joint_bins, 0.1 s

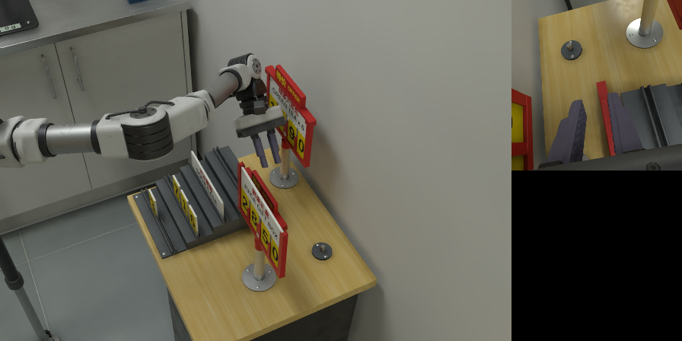R joints 21 101 -107 78 -108 103 129, 857 29 169, 18 -64 -74, -96 -27 0, 23. Torso joints 674. Camera 623 -1024 1288, 13 67 -73, 99 -17 1

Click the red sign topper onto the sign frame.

124 123 124 126 125 127 132 54 128
